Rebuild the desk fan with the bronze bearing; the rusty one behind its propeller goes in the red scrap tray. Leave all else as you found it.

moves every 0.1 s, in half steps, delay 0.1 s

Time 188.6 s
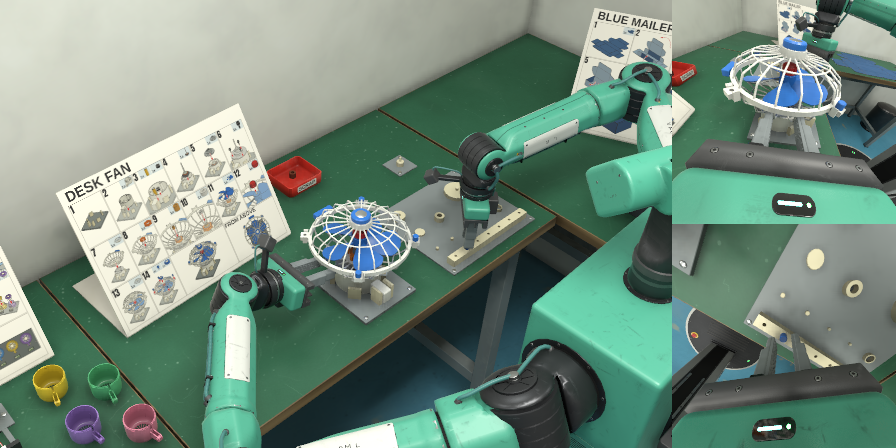C541 R572786565500600500505500600022e657718602 L500770530573525564566500425031e472758402

R501510498
hold
hold
R503498499500500500478
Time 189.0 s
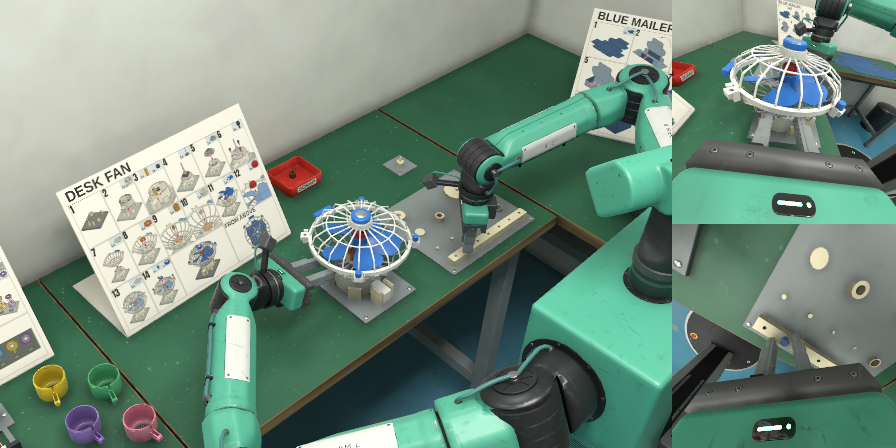C541 R572789565500600500505500600022e656719602 L500770530573525564566500425031e472758402

hold
hold
hold
hold
R503488499
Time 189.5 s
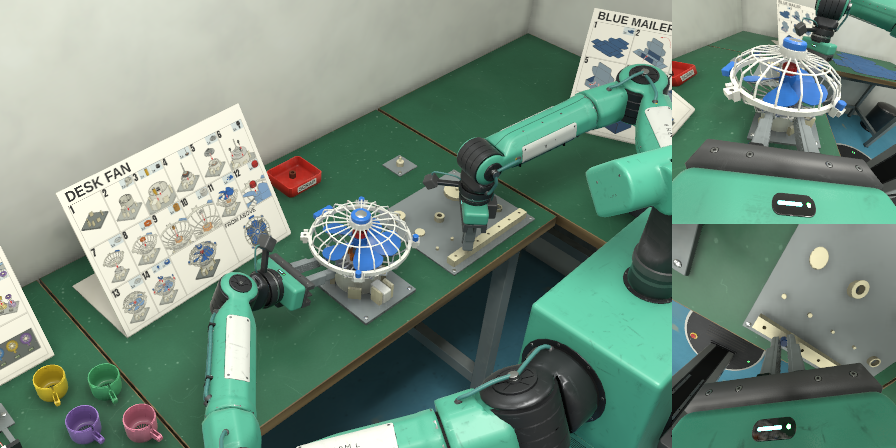C541 R572789565500600500505500600010e657719602 L500770530573525564566500425031e472758402

R501474498
R493456497
R483440495e479470494
R463428491e461460491
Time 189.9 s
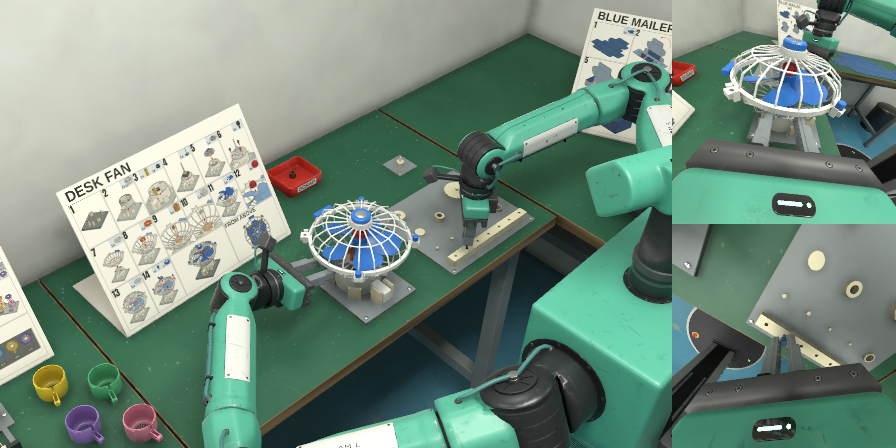C541 R572783565499600500505500600010e656717602 L500770530573525564566500425031e472758402

R442420487e441458487
R431420483e431458483
R428422481
R425424483
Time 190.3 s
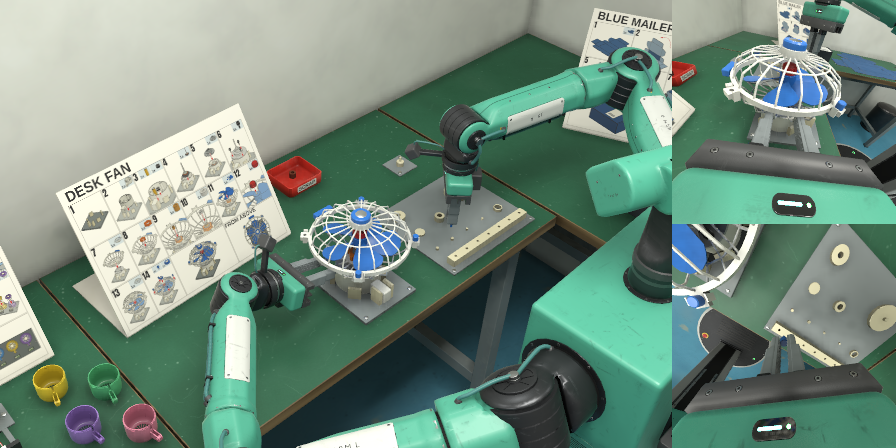C541 R560767562500600500505500600010e645708599 L500770530573525564566499425031e472758402

R423428482
R418438480
R411446479
R407452480
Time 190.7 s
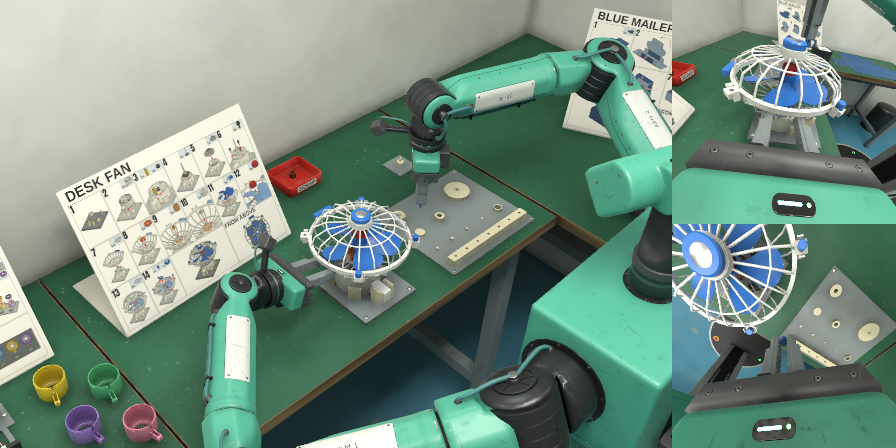C541 R542751558500600500505500600010e629700593 L500770530573525564566500425031e472758402

R408460478
R404470476
R401482477
R399498478
